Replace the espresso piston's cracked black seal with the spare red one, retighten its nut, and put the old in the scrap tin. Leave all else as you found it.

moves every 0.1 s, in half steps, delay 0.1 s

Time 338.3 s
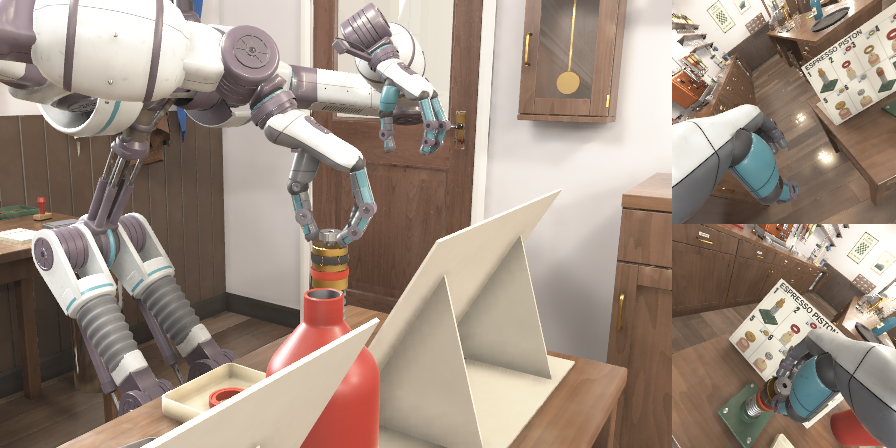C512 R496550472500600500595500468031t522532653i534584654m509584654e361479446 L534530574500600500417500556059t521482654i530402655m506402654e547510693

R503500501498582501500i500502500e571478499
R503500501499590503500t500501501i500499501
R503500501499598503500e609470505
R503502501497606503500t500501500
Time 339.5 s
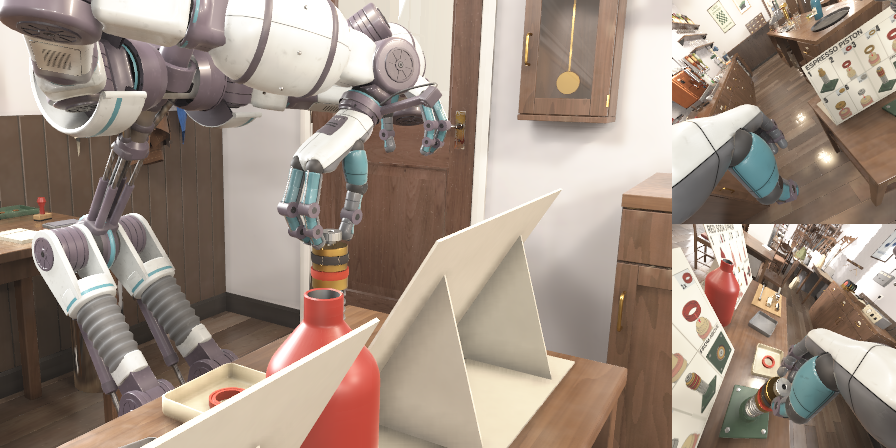C512 R496550472501600500415501448036t522530653i533586655m509586654e415474452 L535530574500600500417500556059t521482654i530402655m506402654e547510693

R500498500501610504500
R500502500501610504500e499520496
R499502498501610502500
R499498498503610501500e461512484
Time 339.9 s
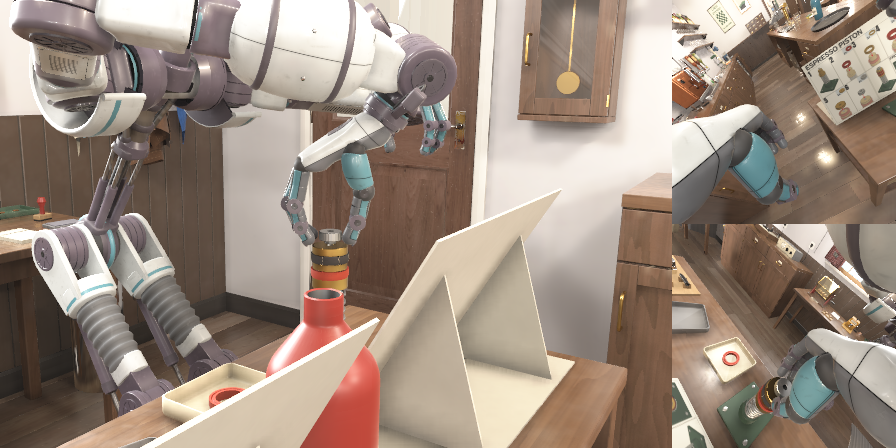C512 R496550472500600499404500526036t522530653i533586655m509586654e418477453 L534530574500600500417500556059t521482654i530402655m506402654e547510693

R500496500502610499500
R500498500502612499500
R499500498502612499500e411512476
R499498498504612499500
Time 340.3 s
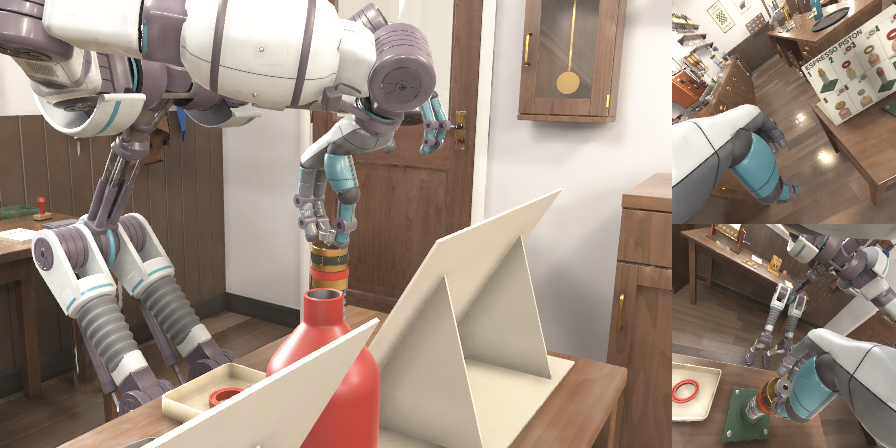C512 R496550472499600499454501589036t522530653i533586655m509586654e407480449 L534530574500600500417500556059t521482654i530402655m506402654e547510693

R499496498503610497500e388500482
R499498498501610497500
R500498500501608497500
R498498501502600495500e392490499
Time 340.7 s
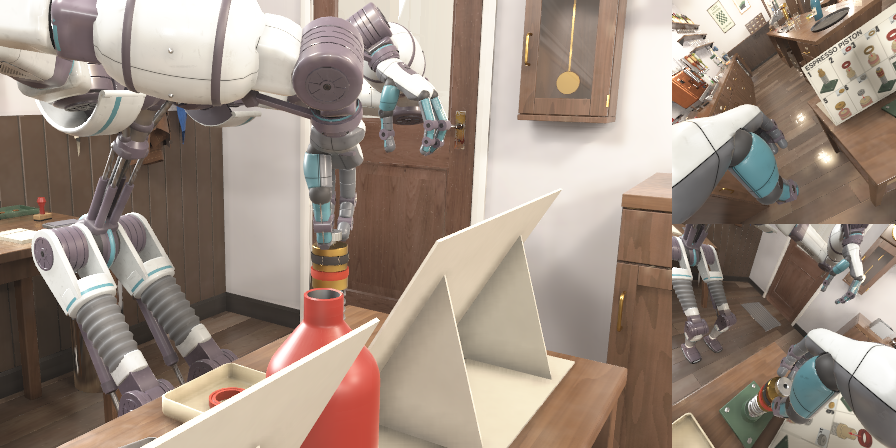C512 R496550472498600499533502594036t522530653i533586655m509586654e386479445 L534529573500600500417500556059t521482654i530402655m506402654e547510693

R498496501502586495500
R501496502501550496500
hold
R502500499501502497500
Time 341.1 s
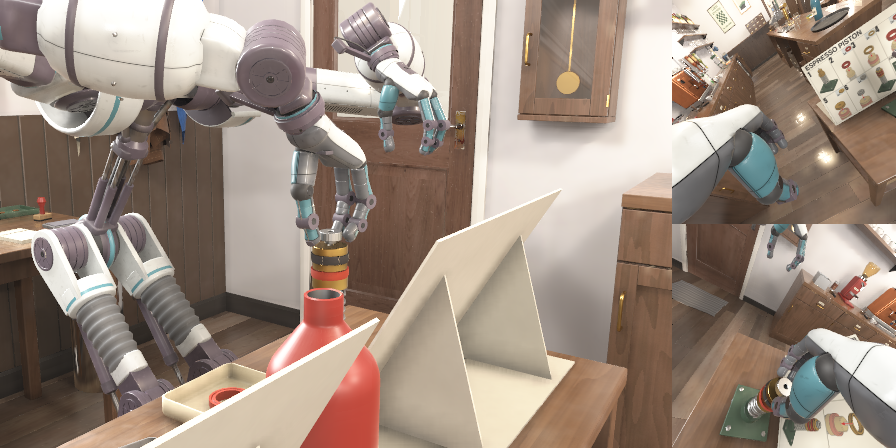C512 R496550473500600499574501567036t522530653i533586655m509586654e370477446 L534529574500600500417500556059t521482654i530402655m506402654e547510693

hold
hold
Rt500501500i500497499m500498500
Rt500504500i500494499m500495500
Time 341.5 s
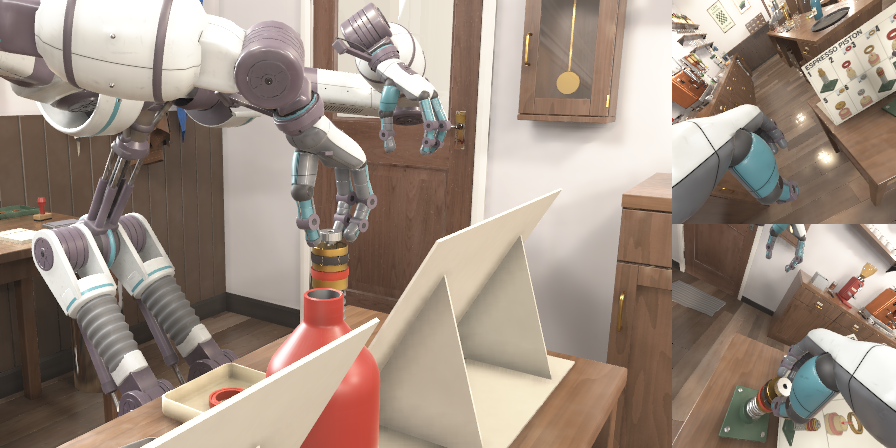C512 R496550472500600500574500567036t522530653i533586655m509586654e369477446 L534529573500600500417500556059t521482654i530402655m506402654e547510693

hold
Rt500504500i500496500m501495500
Rt499503500i500497500m501495500
Rt499499500i500497500m500499500
Rt500506499i500498500m499497499
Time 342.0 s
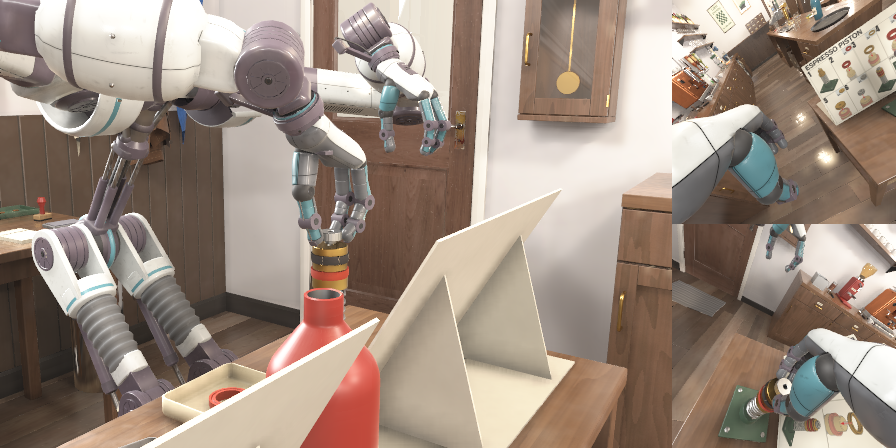C512 R496550472500600500574500567026t522534653i533580654m509580655e369477446 L534529574500600500417500556059t521482654i530402655m506402654e547510693

Rt502520495i499493498m499491496
Rt503532489i498487495m499485493
Rt503533488i498486495m499484493
R500500500500492500500t503533488i498484495m499483493
R502500499500460500500
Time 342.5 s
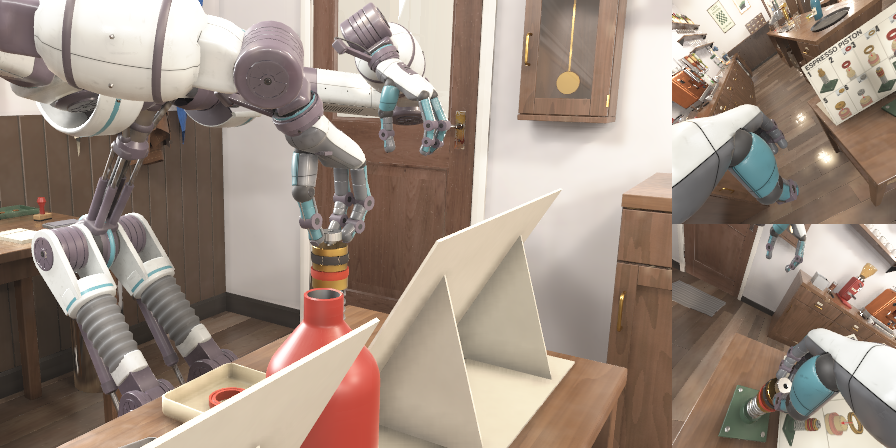C512 R496550472500600500574500568021t522537653i533578654m508580654e369477446 L534529573500600500417500556059t521482654i530402655m506402654e547510693

R502500499500426500500
R502500499500406500500
R503502501500396500500e608502505
R501502502498390501500
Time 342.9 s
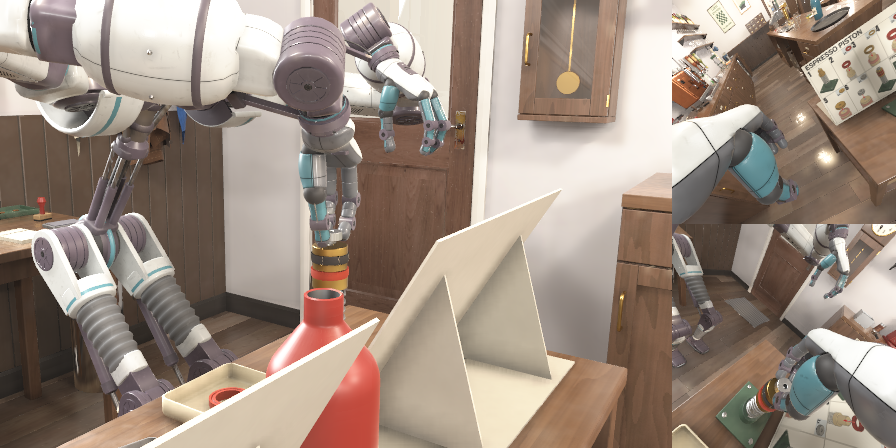C512 R496550472501600500526499596021t523537653i534578654m508579654e380480445 L534530573500600500417500556059t521482654i530402655m506402654e547510693

R501502502499388503500
R501502502499390503500e611498521
R501502502499390503500
R499502503496390501500e585484526
